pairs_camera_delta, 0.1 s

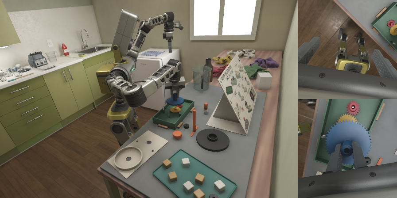R 156 -18 1020, 12 75 65, 99 -8 -9, 21. L 154 -360 1223, 12 88 47, -10 48 -87, 110. Base. Camera 1589, -12 -88 -47

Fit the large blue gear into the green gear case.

R: position x=-35 y=+21 z=-18 rotation rx=-0.2 ry=-9.1 rz=-4.3 grip=-20 | L: position x=+0 y=+0 z=+0 rotation rx=+0.0 ry=+0.0 rz=+0.0 | base forward=+0 left=+0 turn_left=+0.0
